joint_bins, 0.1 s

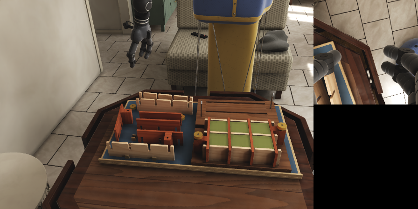R joints 123 29 -136 110 -69 19 -12, 704 -275 939, -9 -23 -97, -99 13 6, 69, tips 0 -53 177, 15 39 178, -15 39 178. Torso joints 653. Camera 1748 312 1493, -74 -37 -57, -39 92 -8

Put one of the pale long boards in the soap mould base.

121 128 134 119 130 129 115 81 128 132 128 128 125 128 128 125 128 129
